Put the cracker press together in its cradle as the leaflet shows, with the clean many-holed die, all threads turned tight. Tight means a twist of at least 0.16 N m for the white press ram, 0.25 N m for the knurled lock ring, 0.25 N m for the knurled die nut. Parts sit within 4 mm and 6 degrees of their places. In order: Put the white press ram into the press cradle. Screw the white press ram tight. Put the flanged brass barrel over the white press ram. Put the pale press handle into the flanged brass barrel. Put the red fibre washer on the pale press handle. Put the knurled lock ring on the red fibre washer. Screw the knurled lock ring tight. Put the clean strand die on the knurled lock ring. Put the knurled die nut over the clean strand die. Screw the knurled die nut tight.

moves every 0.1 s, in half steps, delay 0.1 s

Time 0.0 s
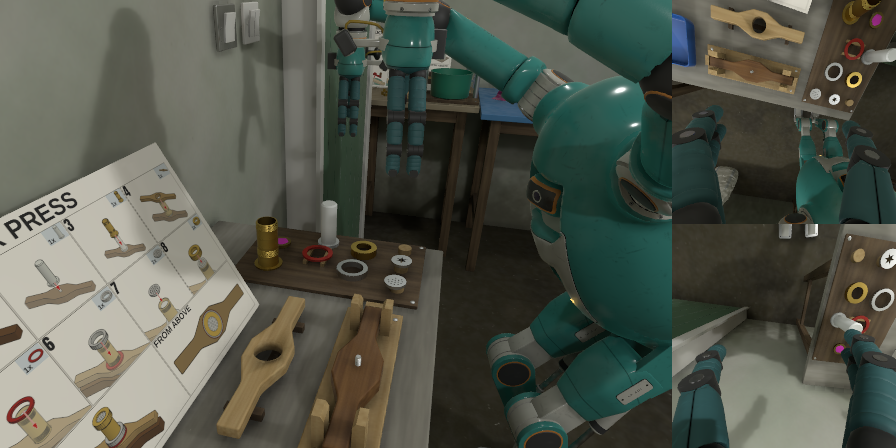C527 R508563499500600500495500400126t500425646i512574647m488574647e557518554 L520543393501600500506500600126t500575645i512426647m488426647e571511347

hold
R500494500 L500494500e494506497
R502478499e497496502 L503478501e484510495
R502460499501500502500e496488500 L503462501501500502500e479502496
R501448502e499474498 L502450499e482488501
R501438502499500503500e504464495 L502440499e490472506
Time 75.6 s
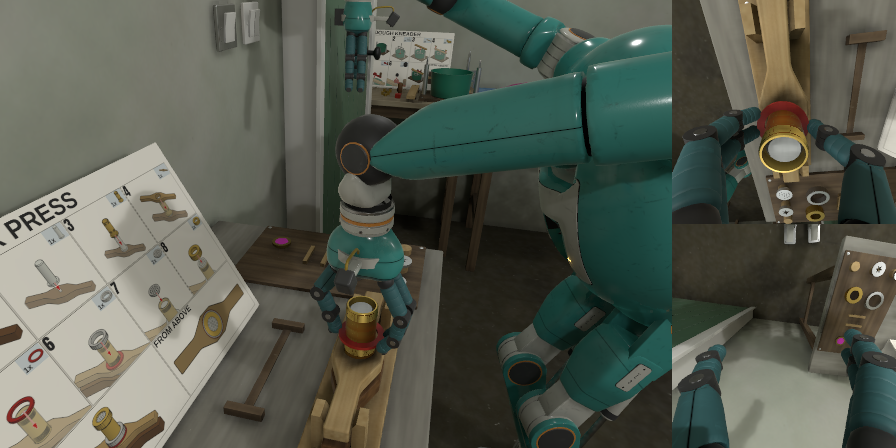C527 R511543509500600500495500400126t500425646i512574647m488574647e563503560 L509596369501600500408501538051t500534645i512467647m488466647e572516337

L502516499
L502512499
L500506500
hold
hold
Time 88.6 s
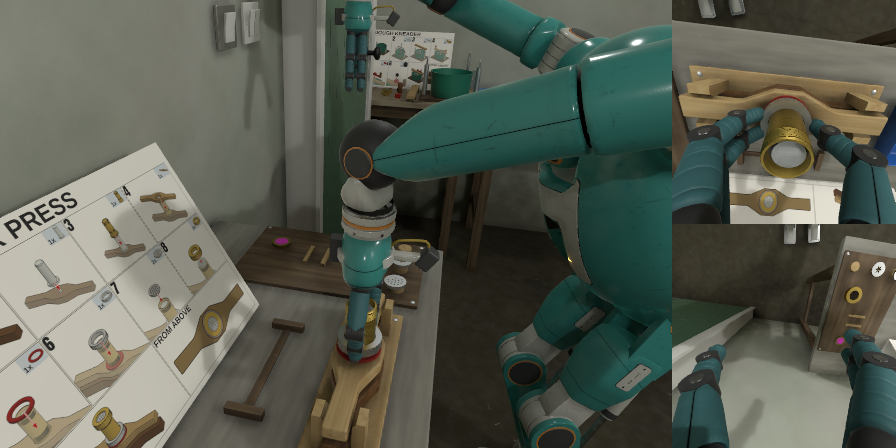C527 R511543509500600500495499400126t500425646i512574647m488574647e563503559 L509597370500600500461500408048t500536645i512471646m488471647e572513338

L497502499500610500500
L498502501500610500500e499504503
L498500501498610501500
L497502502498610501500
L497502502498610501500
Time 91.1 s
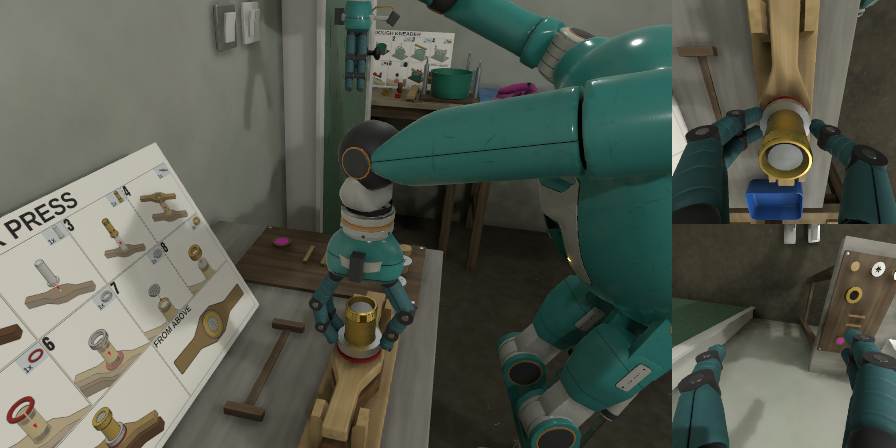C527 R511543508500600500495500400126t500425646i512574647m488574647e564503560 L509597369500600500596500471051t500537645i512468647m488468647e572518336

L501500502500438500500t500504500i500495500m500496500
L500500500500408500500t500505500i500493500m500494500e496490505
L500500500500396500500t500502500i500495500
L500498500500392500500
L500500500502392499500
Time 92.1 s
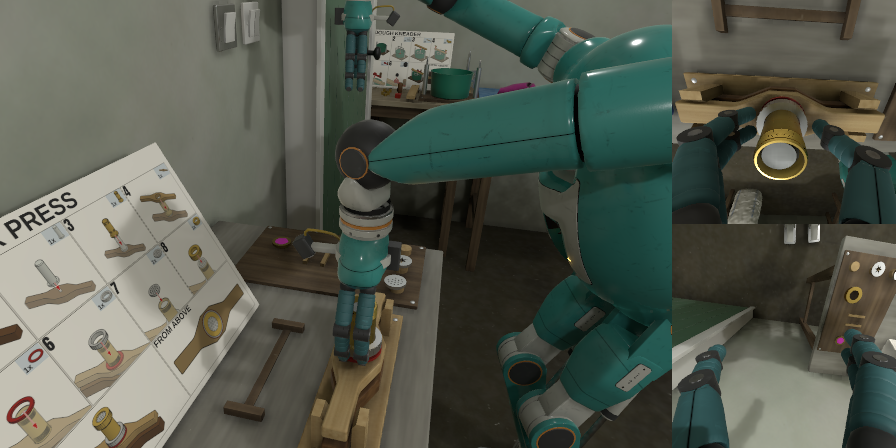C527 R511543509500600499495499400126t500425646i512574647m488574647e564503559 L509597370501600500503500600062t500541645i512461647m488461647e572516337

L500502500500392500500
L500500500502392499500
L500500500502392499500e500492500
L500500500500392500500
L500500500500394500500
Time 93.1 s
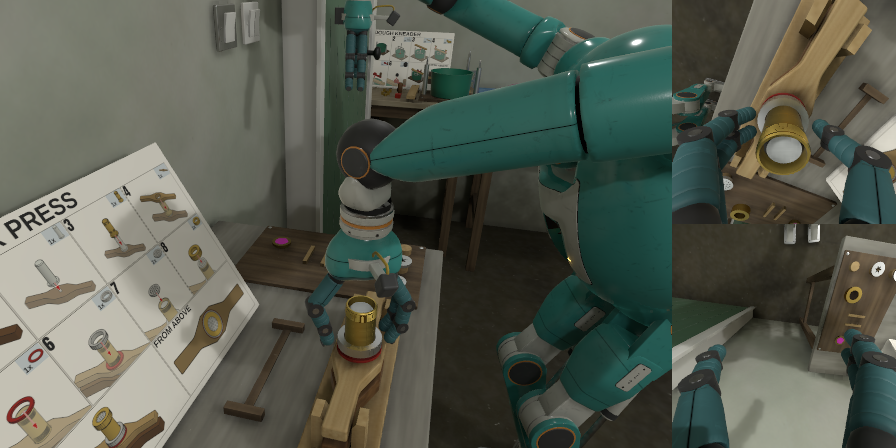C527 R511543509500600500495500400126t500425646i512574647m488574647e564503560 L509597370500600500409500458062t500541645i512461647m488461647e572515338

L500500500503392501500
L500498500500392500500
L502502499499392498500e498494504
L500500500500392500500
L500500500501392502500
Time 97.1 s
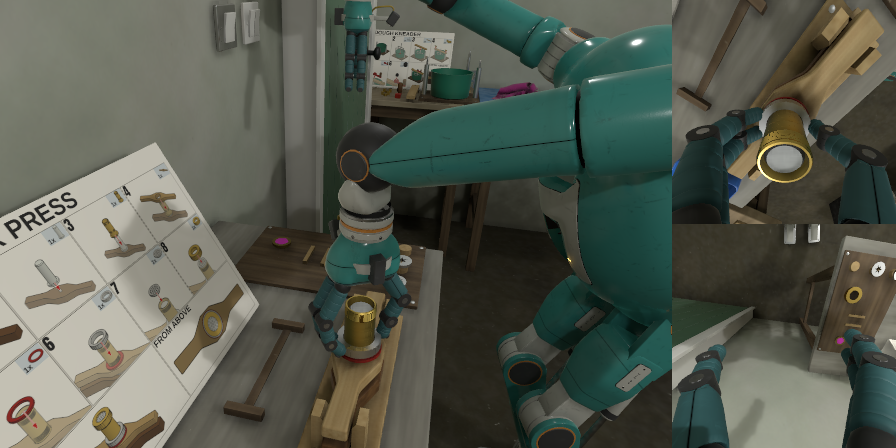C527 R511543508500600500495500400126t500425646i512574647m488574647e564503559 L509598369500600499599500517048t500535645i512470647m488470647e572518336

L502500503499604498500t500493499i500509498m500508498
L502500503499564498500t500497500i500503500m500503500
L502498503t500501500i500499500m500499500
L502498503500492500500t500502500i500497500m500497500
L502498503502472499500t500503500i500496500m500496500
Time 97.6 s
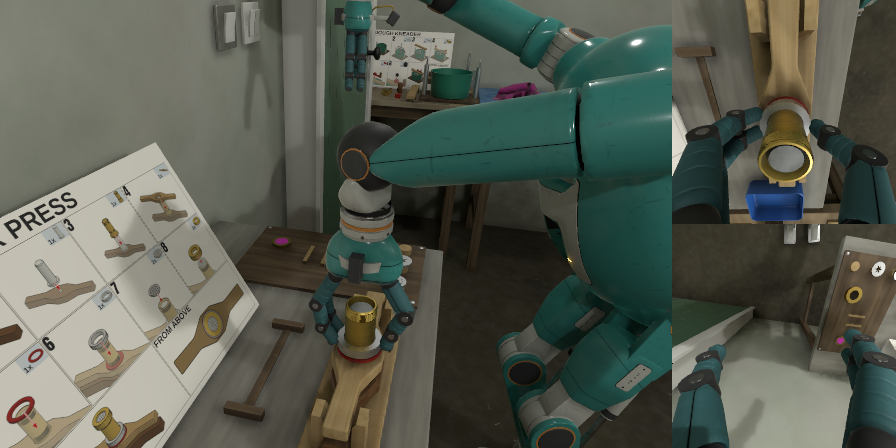C527 R511543509500600500495500400126t500425646i512574647m488574647e564503560 L509597369500600499596500471052t500537645i512468647m488468647e572519336

L501500502502438499500t500504500i500496500m500496500
L500500500500408500500i500494500m500494500e498490504
L500500500500396500500t500501500i500495500
L498500501501394502500
L500502500500394500500
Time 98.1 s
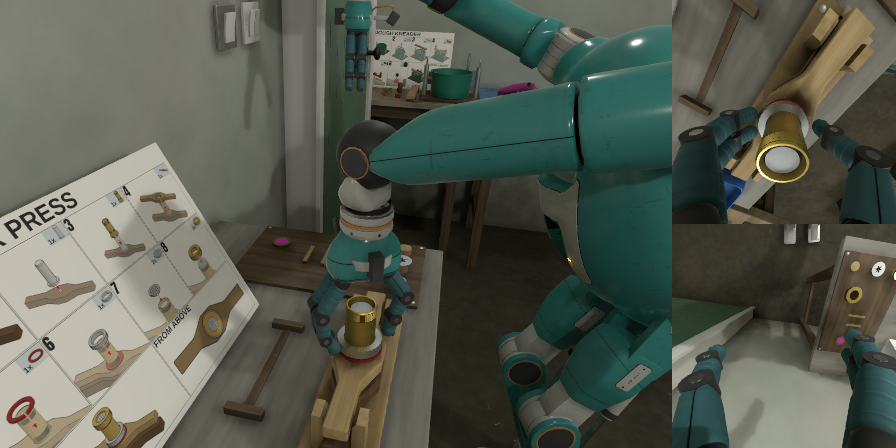C527 R511543509500600500495499400126t500425646i512574647m488574647e564503560 L509597370500600500587500550061t500540645i512462647m488462647e572518337

L500500500500392500500
L500500500500392500500e498490504
L500500500502392499500
L498498501503392501500
L500500500500394500500
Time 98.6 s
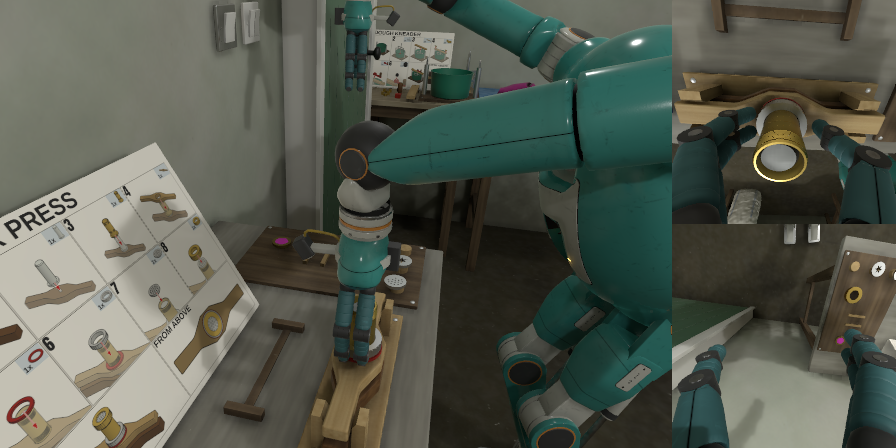C527 R511543509500600500495499400126t500425646i512574647m488574647e564503559 L509597370501600501503499600062t500540645i512462647m488461647e572516337

L500500500500394500500
L500500500500392500500
L500500500500392500500e498492501
L500500500500394500500
L500500500500392500500
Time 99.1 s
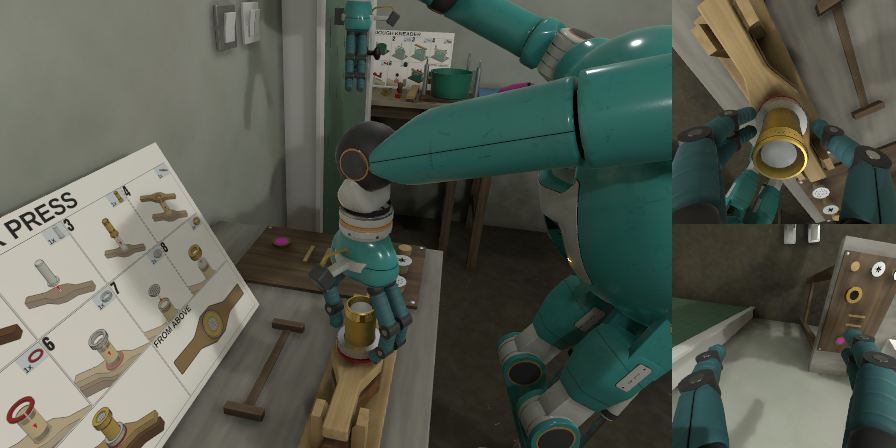C527 R511543509500600500495500400126t500425646i512574647m488574647e563503559 L509597370501600500417500556062t500540645i512462647m488461647e572516338

L499500498500392500500e500492500
L499500498502392499500
L500500500501392502500
L502502499500392500500
L500500500502392499500e498494501
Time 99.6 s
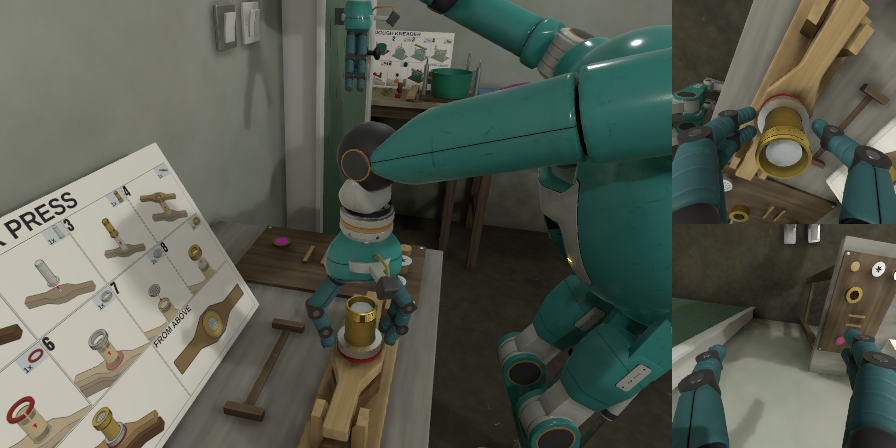C527 R511543509500600500495500400126t500425646i512574647m488574647e564503559 L509597370500600500409500458062t500540645i512462647m488461647e572515338

L500498500502392499500
L500500500500394500500
L502502499500394500500e498492504
Re498504501 L500500500500392500500
L499498503500392500500
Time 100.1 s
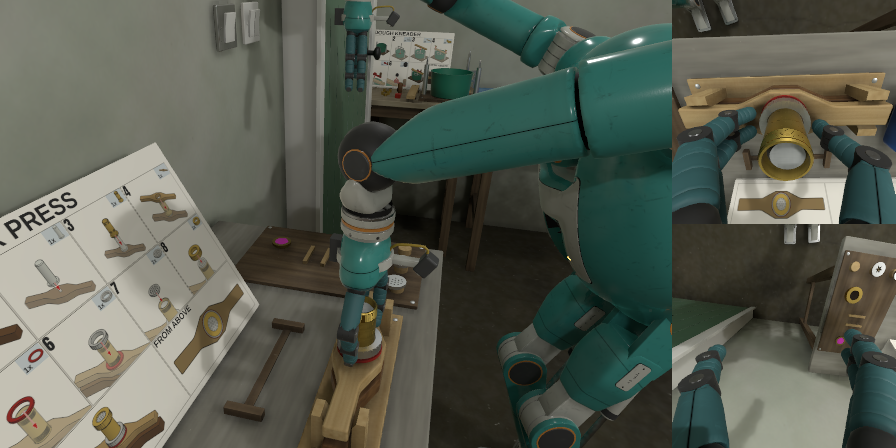C527 R511543508499600499495499400126t500425646i512574647m488574647e564502559 L509597369499600500488500401062t500540645i512462647m488461647e572513338

Re496506500 L503504501502392499500t500496500i500504500m500504500e498494504
L498496501501394502500t500495500i500505500m500505500
L500500500500400500500t500495500i500505500m500505500
L500500500500438500500t500501500i500505500m500505500
Lt500501500i500505500m500505500
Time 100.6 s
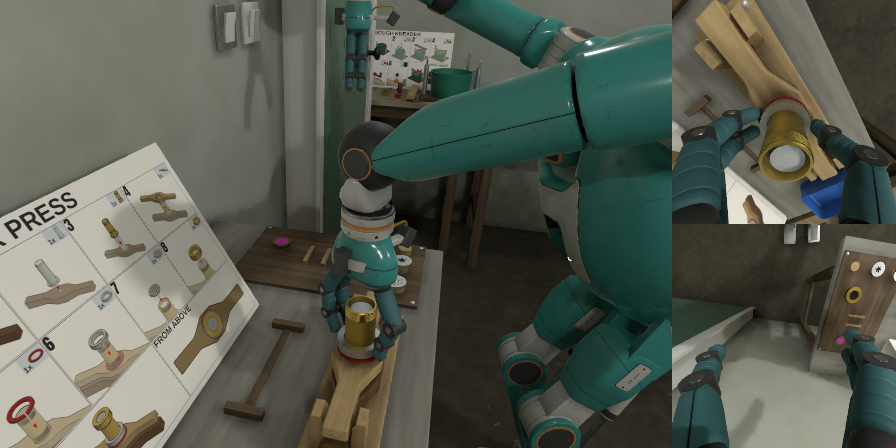C527 R511543508500600499495499400126t500425646i512574647m488574647e563503559 L509597369500600499569500427054t500537645i512467647m488466647e571512339

L500500500i500505500m500505500
L500500500500500500500i500505500m500505500
Li500505500m500501500
L502500499500508500500t500497500i500502500m500502500
L502502499500546500500t500492499i500504499m500505499
L502504499500586500500t500488498i500507498m500508498
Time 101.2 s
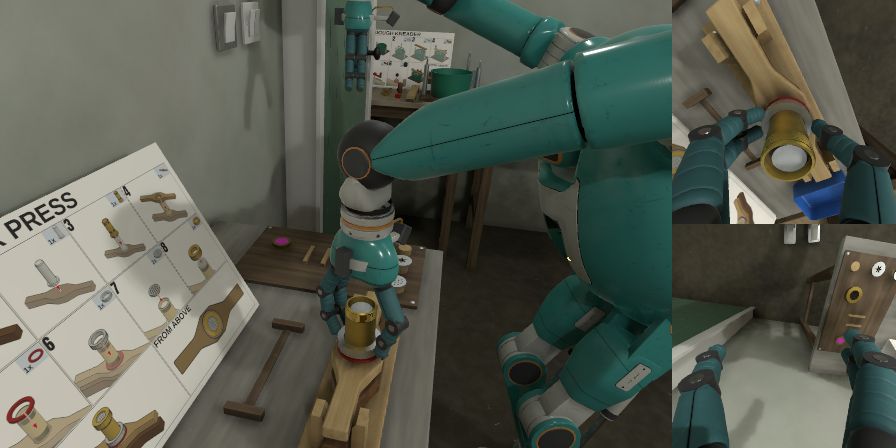C527 R511543509500600499495499400126t500425646i512574647m488574647e563503560 L509597370500600500565500424051t500538645i512471647m488470647e571512339

L499504498500606500500t500488498i500508498m500509498e502504499
L499502498500610500500t500488498i500509498m500510498
L497502499498608501500
L497502499498610501500i500509498
L498502501498610501500e498504501
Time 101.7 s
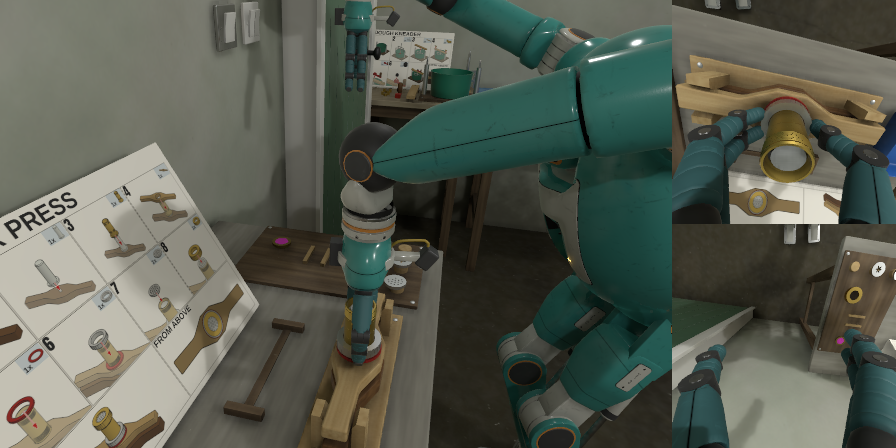C527 R511543509500600499495499400126t500425646i512574647m488574647e563503560 L509597369500600500472500404049t500537645i512472647m488471647e572514338

L498502501500610500500
L497502502500610500500
L497502502498610501500
L496502505498610501500e496500500
L496502505500612500500
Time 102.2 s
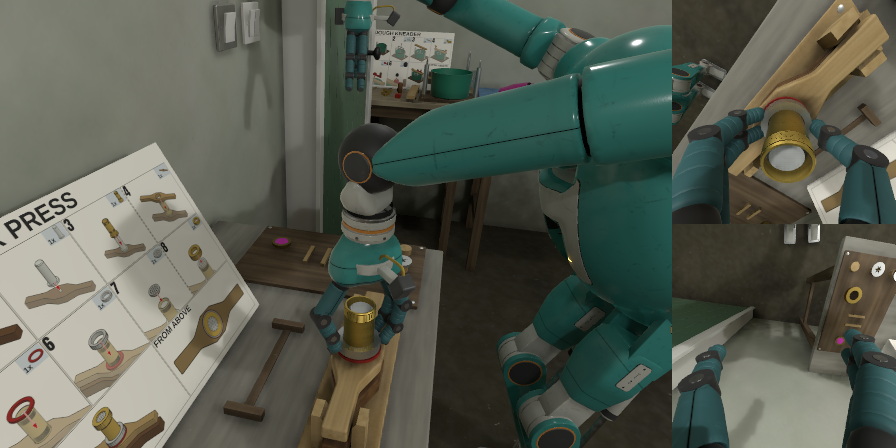C527 R511543508500600500495500400126t500425646i512574647m488574647e563503559 L509598369500600500403500475048t500537645i512472646m488471647e572515338

L496502505500612500500
L497502506501610502500
L498502508501610502500
L498502508500610500500e497500502
L498502508500610500500
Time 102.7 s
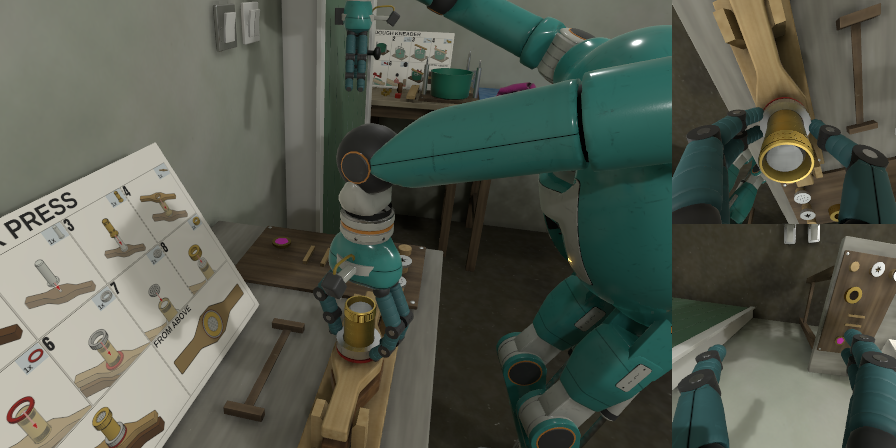C527 R511543508500600500495500400126t500425646i512574647m488574647e563503559 L509598369501600500430500571048t500536645i512470647m488470647e572516337

L499502507500612500500
L500502509500612500500t500491499i500512498m500512498
L500502509502610499500e498500501
L501502506502610499500
L501502506500610500500
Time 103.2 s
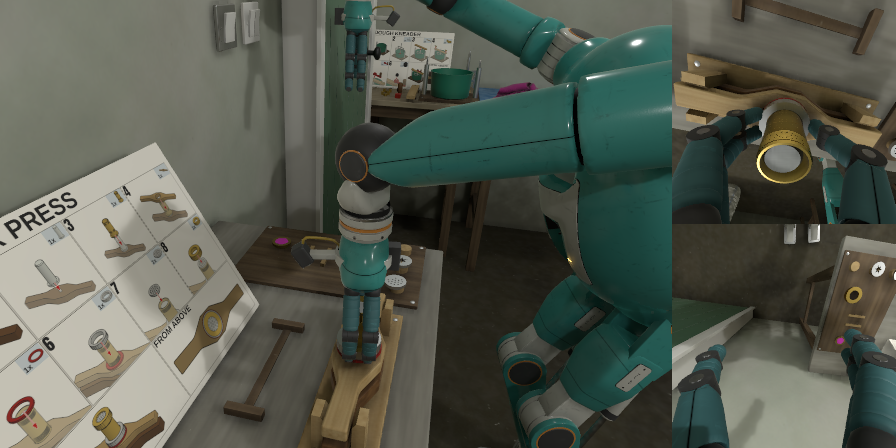C527 R511543508500600500495500400126t500425646i512574647m488574647e563503560 L509598369501600499526500597048t500535645i512470647m488469647e572517337

L501502506500610500500
L501502506500612500500
L503502505500612500500e500498500
L503502505500610500500
L502502503499610498500
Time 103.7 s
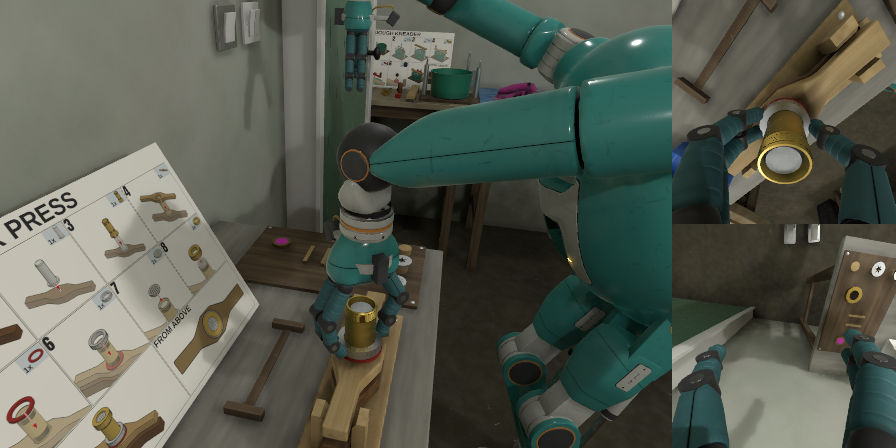C527 R511543508500600500495500400126t500425646i512574647m488574647e563503560 L509598369500600499596500527048t500535645i512470647m488469647e572518337

L502502503499602498500t500492499i500508498m500509498
L502502503502564499500t500497500i500503500m500503500
L501500502t500501500i500499500m500499500
L501500502500492500500t500502500i500497500m500497500
L501500502500472500500t500503500i500496500m500496500
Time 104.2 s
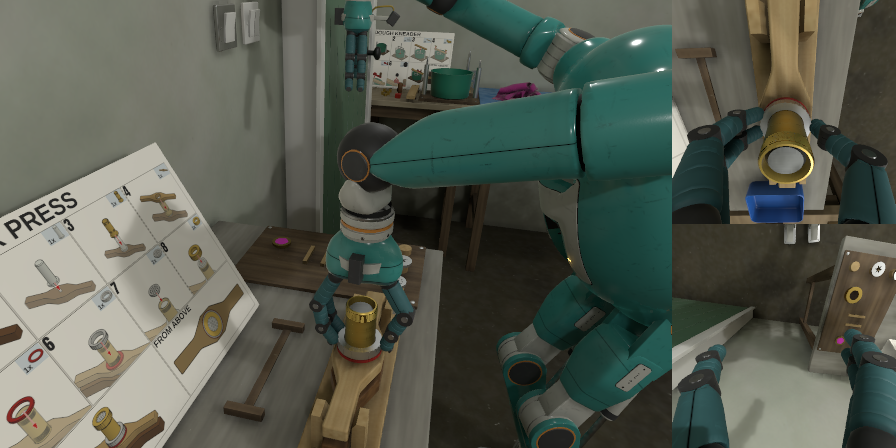C527 R511543509500600500495500400126t500425646i512574647m488574647e563503560 L509598369500600500595500469051t500537646i512470647m488469647e572519336

L501500502500440500500t500504500i500495500m500496500
L500500500500412500500i500492500m500493500e498490504
L500500500500400500500t500501500i500494500m500495500
L498498501502398499500
L500500500502398499500
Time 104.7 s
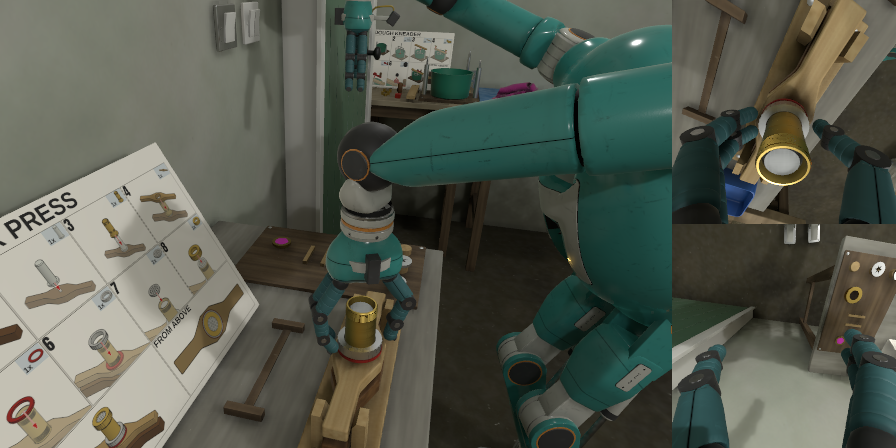C527 R511543509500600500495500400126t500425646i512574647m488574647e563503560 L509598370500600499593500537062t500541646i512462647m488462647e572518337

L500500500500398500500
L500500500500398500500
L500500500500398500500e498490504
L500500500500396500500
L498500501501396502500
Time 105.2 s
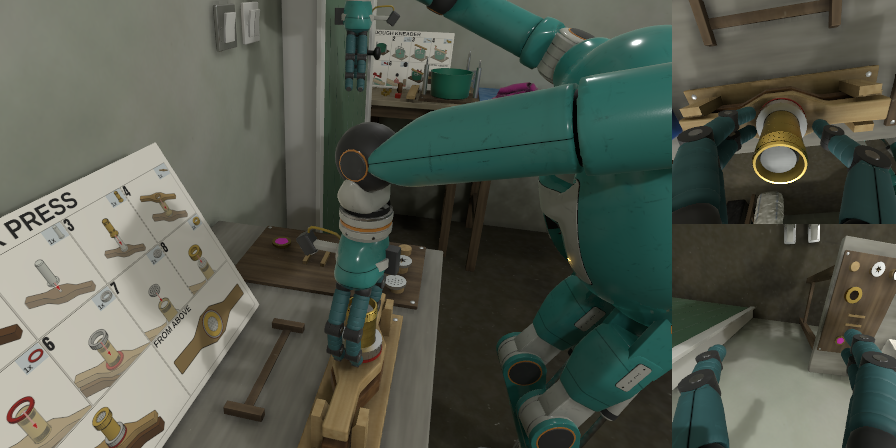C527 R511543509500600500495500400126t500425646i512574647m488574647e563503560 L509597370501600500522500598062t500541646i512461647m488461647e572516337

L500502500501398502500
L500500500500398500500
L500500500502398499500e497494502
L500500500502398499500
L499500498500398500500
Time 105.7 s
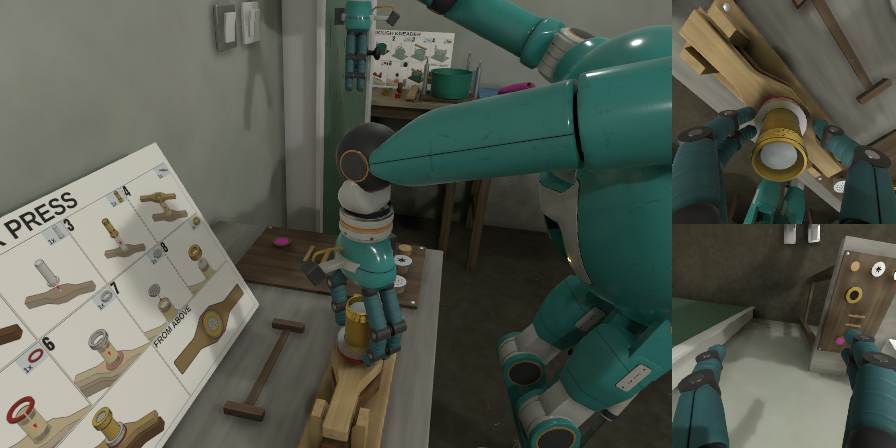C527 R511543509500600500495500400126t500425646i512574647m488574647e563504560 L509598370501600501432500573062t500541646i512461647m488461647e572516337

L499498498500398500500
L500500500500398500500e498490501
L500502500500398500500
L500500500500398500500
L502502499502398499500t500496500i500504500m500504500
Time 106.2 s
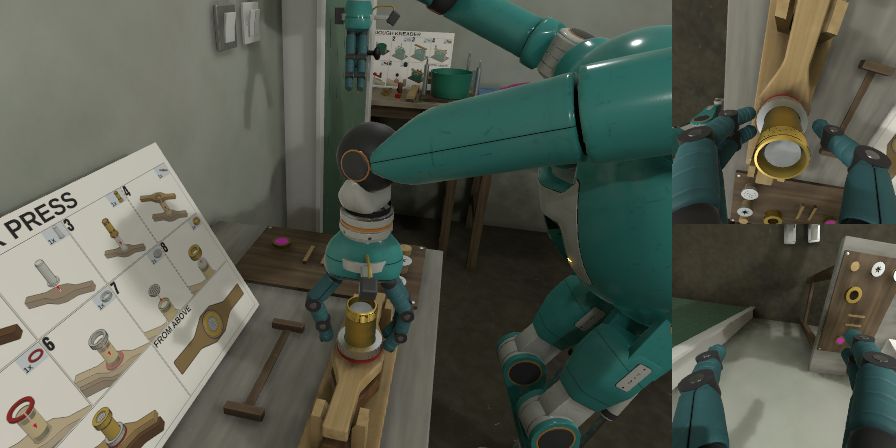C527 R511543509500600499495499400126t500425646i512574647m488574647e563503560 L509598370500600500401500485062t500541646i512461647m488461647e572515338

L500500500503398501500t500495500i500505500m500505500
L500500500500404500500t500495500e498494501
L500500500500442500500t500495500i500506500m500506500
L498498501500478500500t500499500i500506500m500506500
Li500506500m500506500
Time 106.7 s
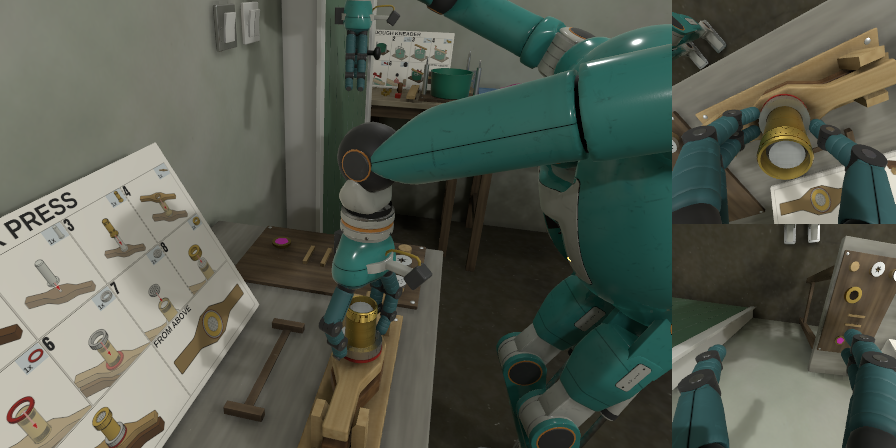C527 R511543509500600500495499400126t500425646i512574647m488574647e563503560 L509597370499600500437500422052t500536646i512467647m488467647e572514338

Li500500499m500506499
L500502500500508500500t500497499i500503499m500503499
L500502500500542500500t500490498i500507498m500506498
L500502500500580500500t500483496i500513497m500510497
L500502500500596500500t500481496i500515497m500513497e499500498
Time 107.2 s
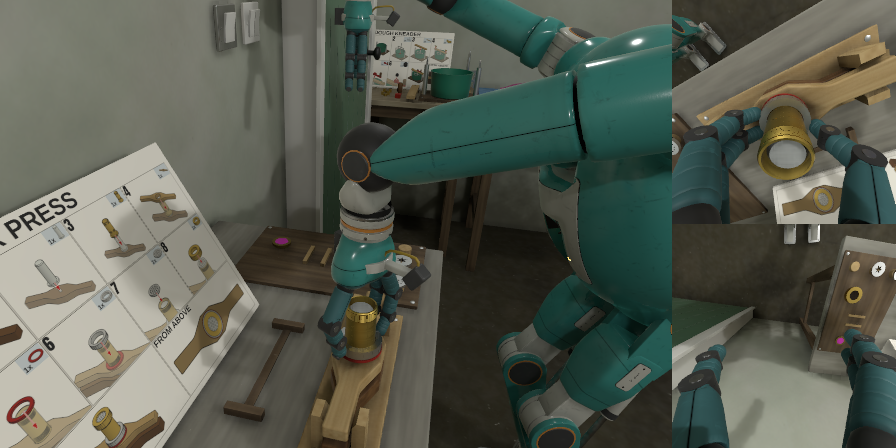C527 R511543509500600499495499400126t500425646i512574647m488574647e563503559 L509598370500600501422500437049t500535645i512468646m488471647e572515338

L499502498498600501500t500482496i500515497m500513497
L499502498498600501500i500516497
L500502500500600500500m500514497
L500502500500600500500
L498502501498602501500e498498501
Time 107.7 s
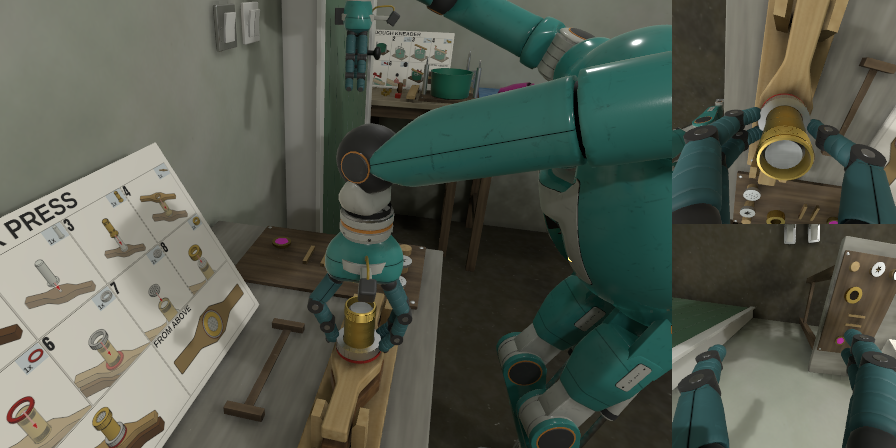C527 R511543509500600499495499400126t500425646i512574647m488574647e563503560 L509598370501600501403501525047t500534645i512468646m488471646e572516337

L498502501498600501500
L497502502500596500500
L497502502501586502500
L497502502501570502500
L495502503500552500500
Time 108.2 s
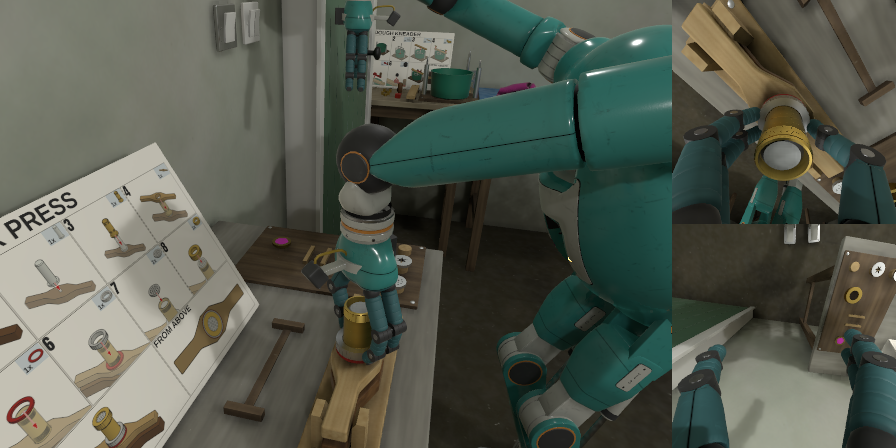C527 R511543508500600500495500400126t500425646i512574647m488574647e563503559 L510598369501600500457500590047t500533645i512468647m488471647e572517337

L496502505500540500500
L496502505501534502500
L496502505501532502500
L496502505503532501500
L494502506503532501500
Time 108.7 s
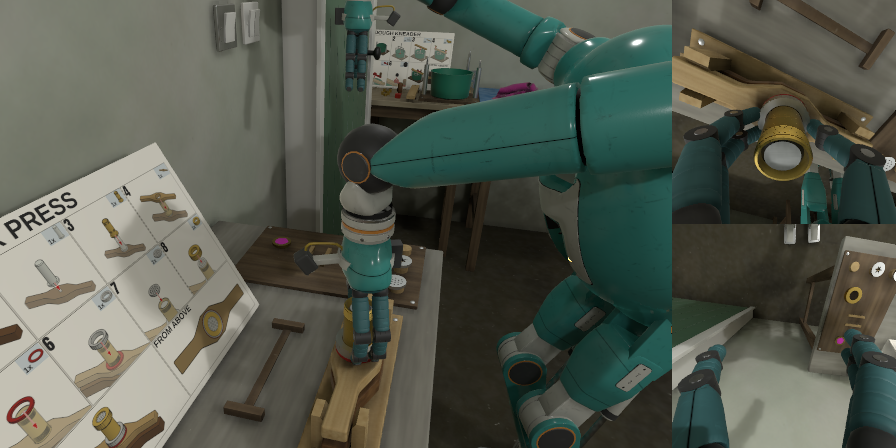C527 R511543508500600500495500400126t500425646i512574647m488574647e563503559 L510598369501600499492501600047t500533645i512468647m488471647e572517337

L494502506501532502500e495498503
L495502507501532502500e496494505
L495502507501532502500
L495502507500534500500
L497502506502534499500
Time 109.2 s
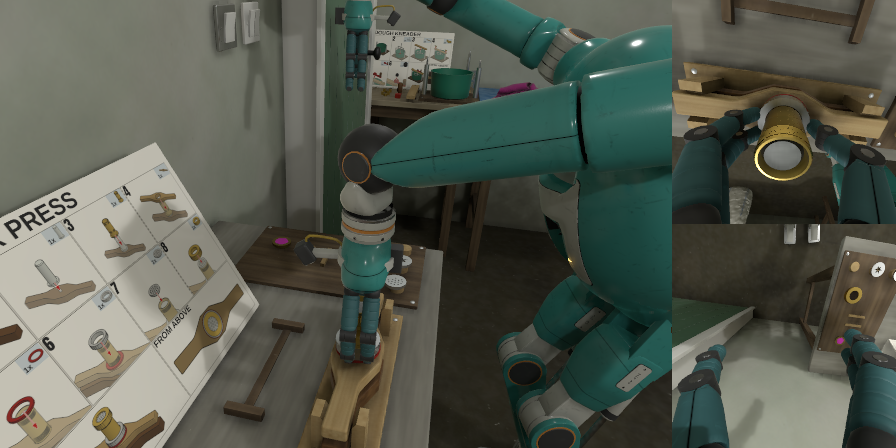C527 R511543508500600500495499400126t500425646i512574647m488574647e563503560 L510598369501600499522501598047t500533645i512468647m488470647e572517337

L495502507503532501500
L495502507501532502500
L495502507501532502500
L496502509503534501500
L496502509502532499500
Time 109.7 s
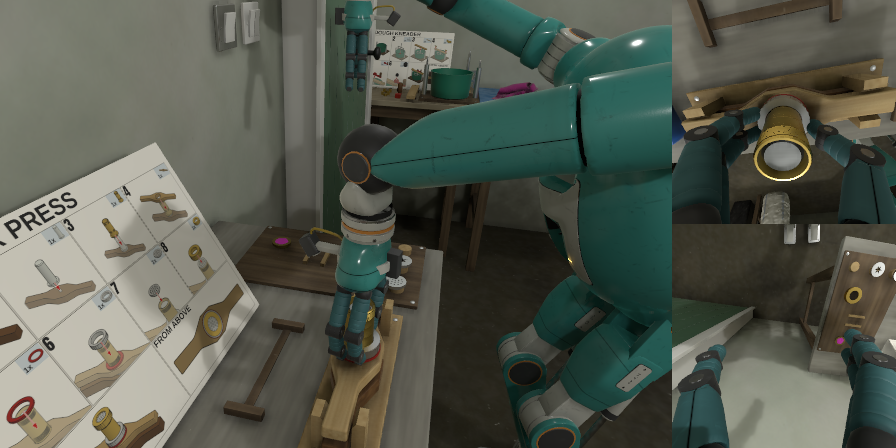C527 R511543508500600500495500400126t500425646i512574647m488574647e563503559 L509598369501600499550500587047t500533645i512468647m488470647e572517337

L496502509500524500500
L496502509501516502500
L496502509503514501500
L496502509503514501500
L497502511501512502500
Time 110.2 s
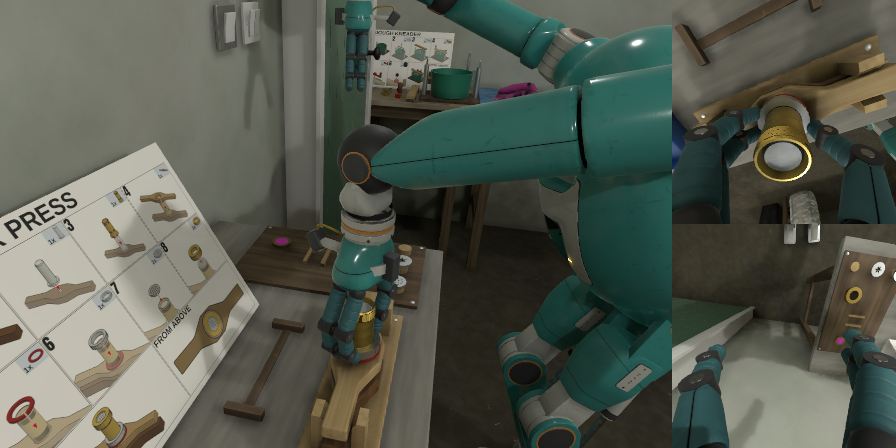C527 R511543508500600500495500400126t500425646i512574647m488574647e563503560 L509598368501600499564500577047t500533645i512468647m488471647e572518336

L497502511500512500500
L497502511502514499500
L496502509503516501500
L497502511503518501500
L498500501500496500500
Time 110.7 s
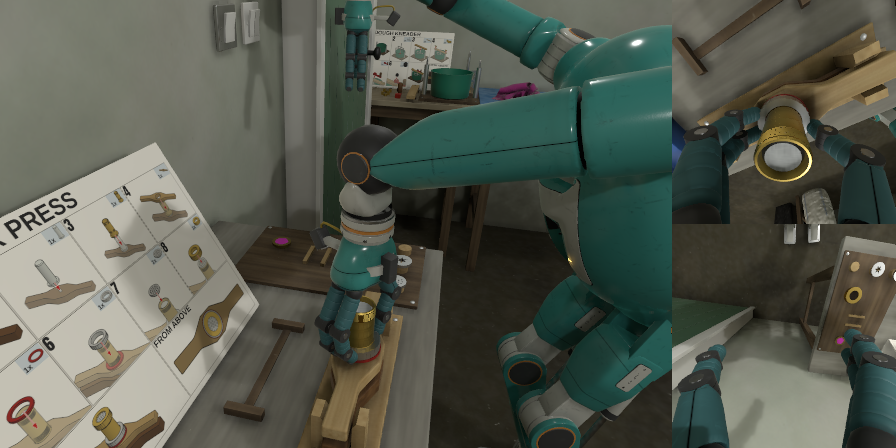C527 R511543508500600500495500400126t500425646i512574647m488574647e563503560 L509598368501600499572500569047t500533645i512468647m488471647e572518336

hold
hold
L499500503500500500500
hold
Lt500490498i500510498m500508498
Lt500498500i500502500m500502500
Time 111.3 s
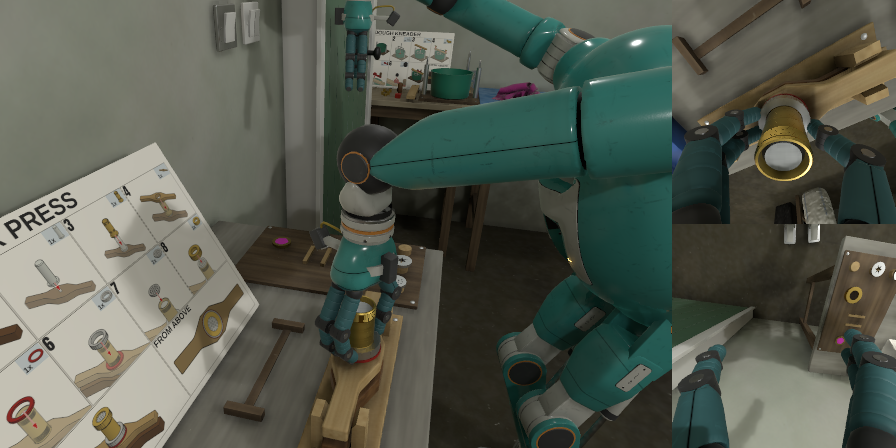C527 R511543509500600500495500400126t500425646i512574647m488574647e563503560 L509598368501600499570500571048t500535645i512468647m488471647e572518336

L499498503t500501500i500499500m500499500
L499496503t500502500i500498500m500498500
L498490501t500503500i500497500m500497500
L498478501t500506500i500494500m500492500
L500460500t500508500i500492500m500488500
L500438500500498500500t500505500i500494500m500491500
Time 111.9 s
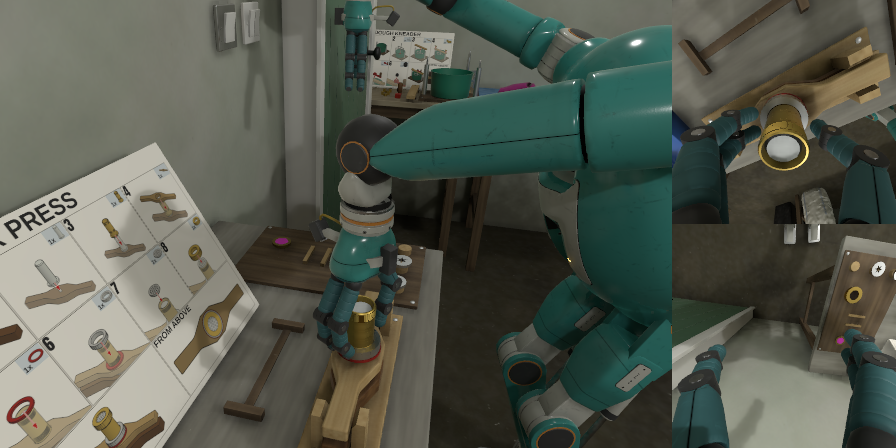C527 R511543509500600500495499400126t500425646i512574647m488574647e563503560 L509593369501600499570500571062t500541645i512461647m488462647e573516336

L500424500500494500500t500495500i500505499m500505499
L501424502500488500500t500491500i500505499m500507499
L504440511500482500500t500499500i500501500m500501500
L512466533500478500500t500493499i500505500m500504500
L519490558502476499500t500496500m500505500e494484510
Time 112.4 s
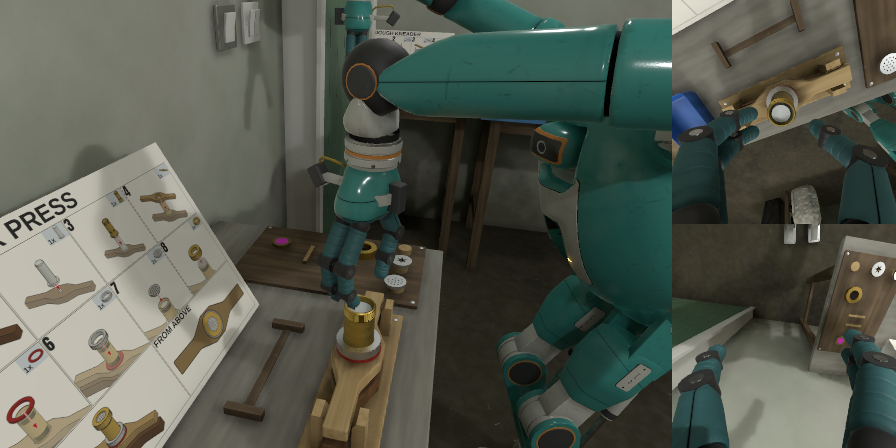C527 R511543509500600500495500400126t500425646i512574647m488574647e563503560 L511576372500600499560500580056t500537645i512463647m488463647e575512336

L527512584503474501500m500505500e483492514
L534526600501474502500t500497500i500503500e472500520
L536534608500474500500t500490498i500508499m500508499e463500528
L538536612502474499500t500499500i500501500m500501500e456500536
L537532610502474499500
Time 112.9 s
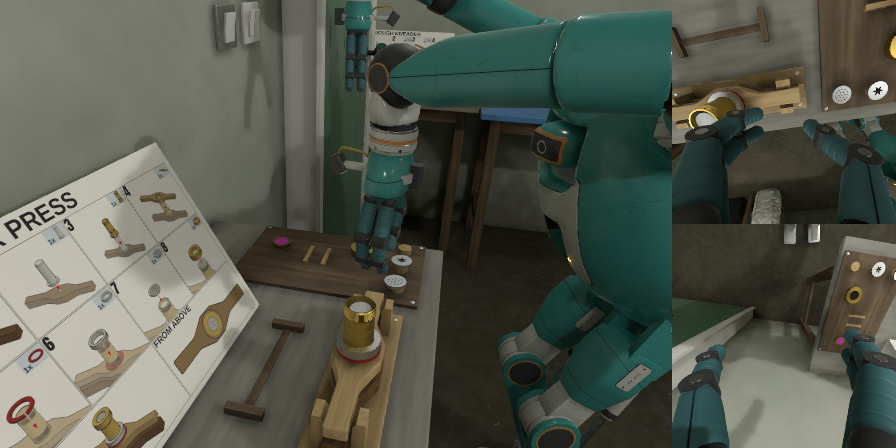C527 R511543509500600500495500400126t500425646i512574647m488574647e563503560 L520583398500600499539501592038t500527644i512472646m488472646e567511343

L534534600502474499500t500505501
L529538584503474501500
L523546565502474499500
L515552542502474499500
L509550525502478499500
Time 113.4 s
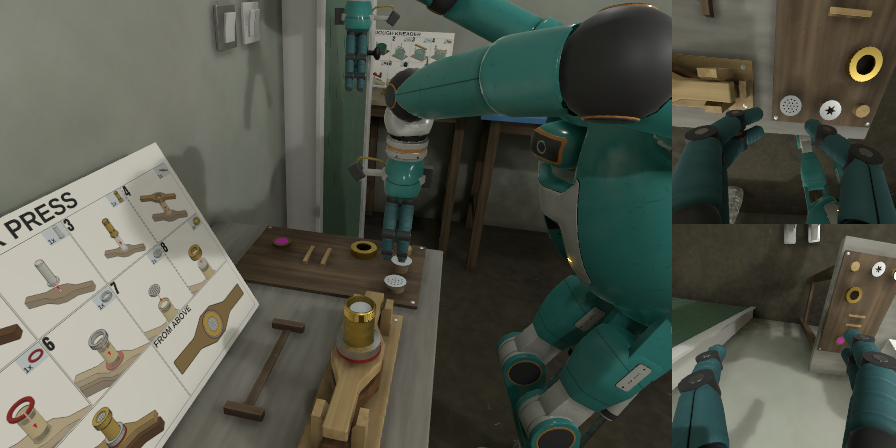C527 R511543509500600500495500400126t500425646i512574647m488574647e563503559 L527594419500600499516501599045t500532645i512469646m488470647e556515354

L505536509502486499500e490510510
L501522502501492502500
L498508501501496502500
L500504500
hold
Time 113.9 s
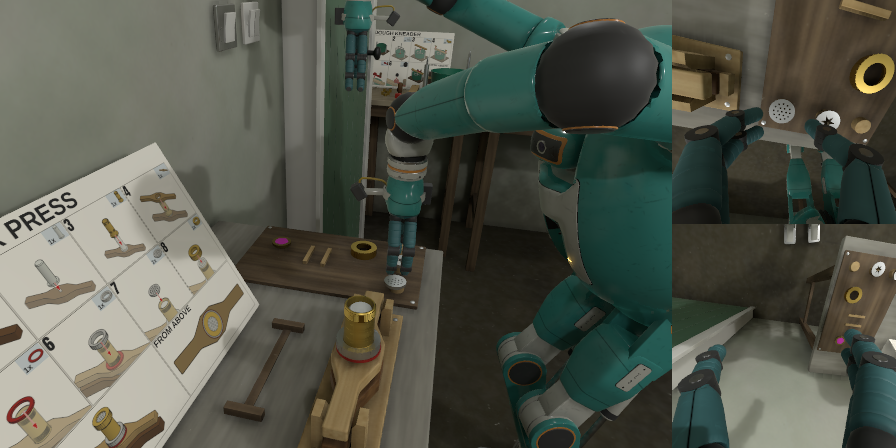C527 R511543509500600500495499400126t500425646i512574647m488574647e563503560 L527600420500600500508500600045t500532645i512469646m488469647e554516355

hold
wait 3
L499512498
L499526498
L501538497
L501540497
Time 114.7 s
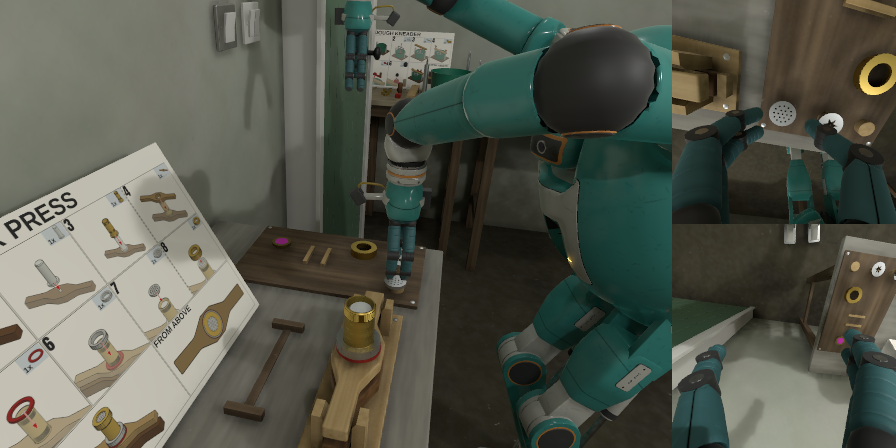C527 R511543509500600500495499400126t500425646i512574647m488574647e563503560 L527604420500600500508500600045t500532645i512469646m488469647e553519356

L499530498
L500520500
hold
L500504500
hold
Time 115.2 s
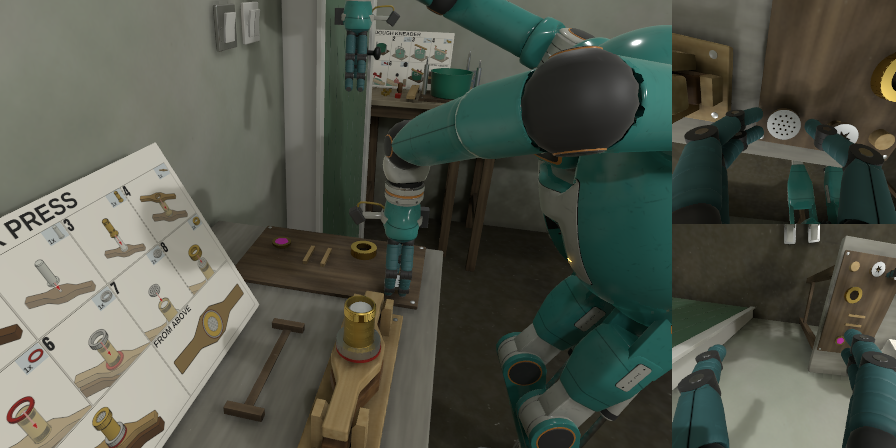C527 R511543509500600500495499400126t500425646i512574647m488574647e563503560 L527610419500600500508500600045t500532645i512469646m488469647e552522356

hold
Lt500496500i500504500m500504500
Lt500495500i500505500m500505500
Lm500505500
Lt500495500i500505500m500505500
Lt500495500i500504500m500505500
Lt500495500i500505500m500505500
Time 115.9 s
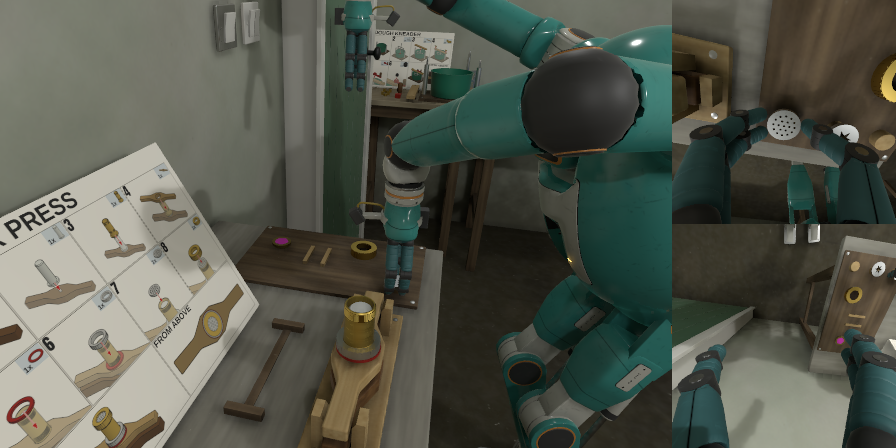C527 R511543509500600500495499400126t500425646i512574647m488574647e563503560 L527610419500600500508500600034t500526645i512475646m488475647e552522356

Lt500501500i500504500m500499500
Lt500498500i500501500m500501500
Lt500495498i500502499m500504499
Lt500490497i500504498m500507498
L500498500t500493498i500504499m500505499
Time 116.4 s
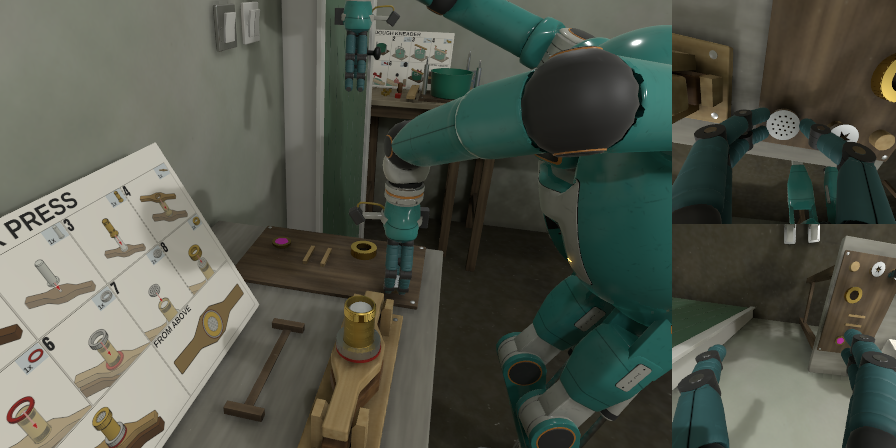C527 R511543509500600500495499400126t500425646i512574647m488574647e563503560 L527610419500600500508500600031t500525645i512477646m488476647e552522356

L500484500
L501468497500498500500m500505499
L496450484500494500500
L490438466499486498500
L482436436499476498500e542466460
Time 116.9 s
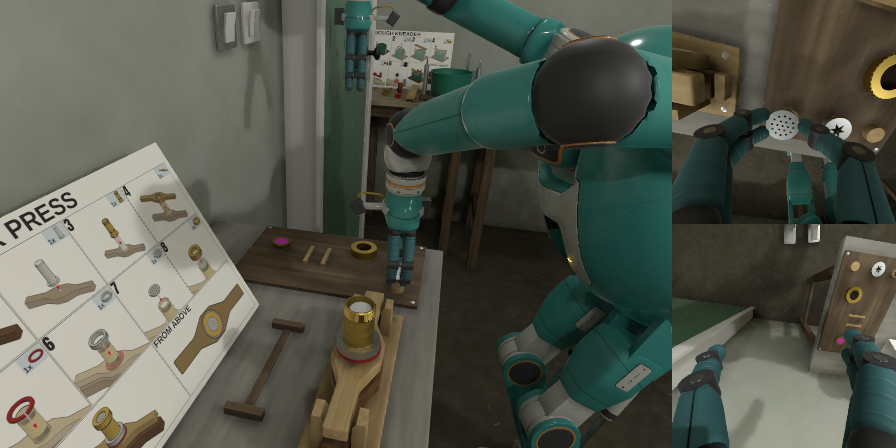C527 R511543509500600499495499400126t500425646i512574647m488574647e563503560 L526601417500600500504500600030t500524645i512477646m488476647e556517352

L478442409500468500500e557470447
L475446395500462500500e562476444
L475446390498460501500e560484452
L477450398497460499500e551486464
L477454407499460498500
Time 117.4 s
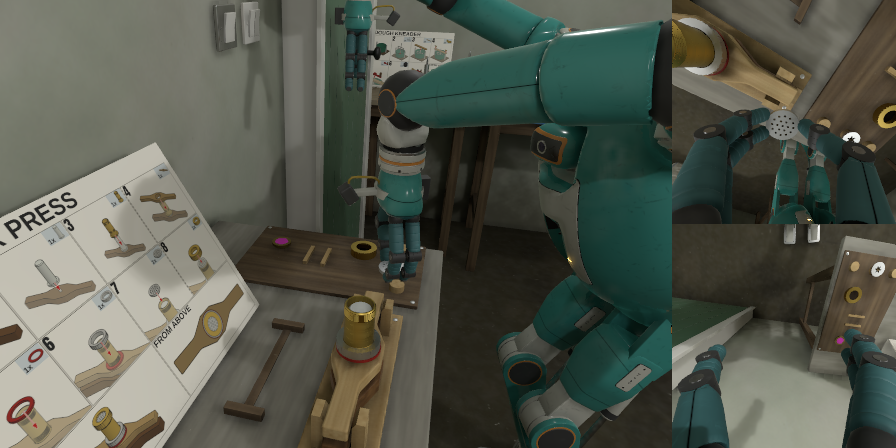C527 R511543508500600499495499400126t500425646i512574647m488574647e563503560 L520586392500600500472500596030t500524645i512477646m488476647e572511339

L482462423500460500500
L486470439498464501500
L489480460498474501500
L493488476499484498500
L496494489
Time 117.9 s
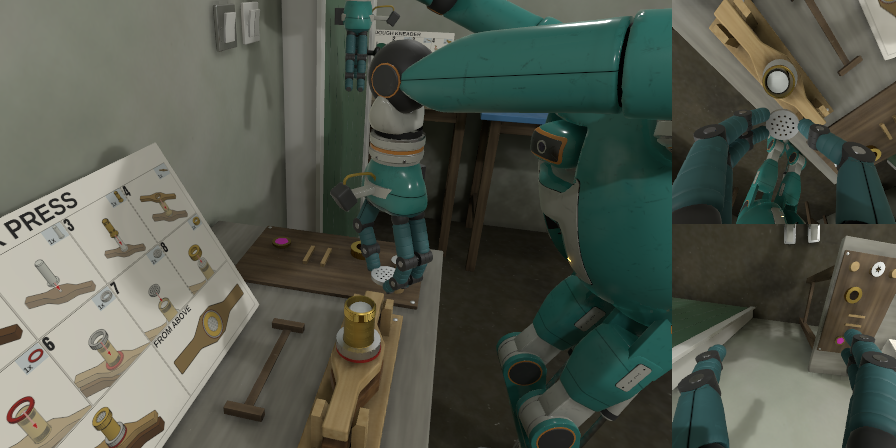C527 R511543509500600499495499400126t500425646i512574647m488574647e563503560 L516578375500600500444500583030t500524645i512477646m488476647e578510335

L498498497498498501500
hold
hold
hold
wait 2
L493500495
